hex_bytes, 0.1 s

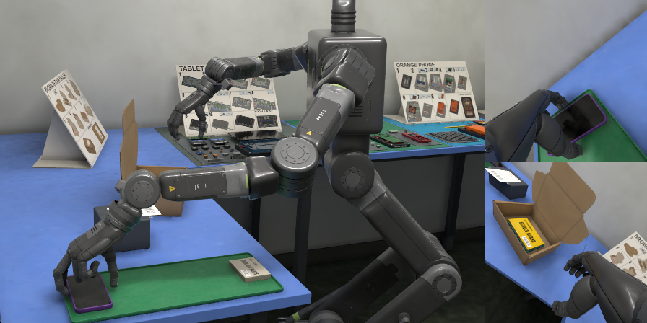R -148 480 1943, 0 100 0, -90 0 -43, 62, tips 15 8 124, 21 85 125, 4 85 125, -12 86 121, -27 88 109. L -279 598 1157, 0 100 0, 93 0 37, 80, tips 15 1 125, 24 -94 126, 6 -94 125, -10 -40 66, -21 -39 59. Base. Camera 623, 1 28 96, 100 -4 0

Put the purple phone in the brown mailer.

8008008008008008005B18008008008008008008008008008008008008008008007FE8188028008008002AC800800800800800800800800800800800800800800800800800800
